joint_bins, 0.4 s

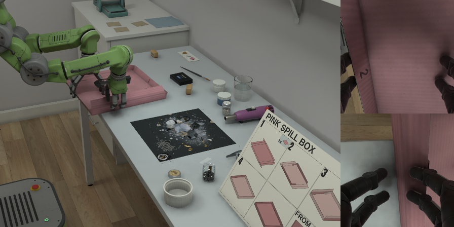R joints 11 -5 31 75 154 132 35, 470 -182 798, 0 38 -93, 0 93 38, 28, tips 18 -20 147, 18 24 148, -18 21 147, -18 -20 146. L joints -27 0 20 80 134 133 -22, 412 10 771, -9 -1 -100, 100 -1 -9, 115, tips 19 65 146, 18 -66 147, -18 -65 147, -18 65 147. Torso joints 724. Base. Camera -48 -1785 1651, 38 79 -48, 90 -43 1

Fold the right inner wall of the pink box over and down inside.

124 143 123 114 130 125 123 60 128 128 128 128 125 127 128 128 128 128 128 128 128 128 128 128 128 128 128 222 128 124 127 128 127 128 128 130 128 128 118 128 128 128 128 128
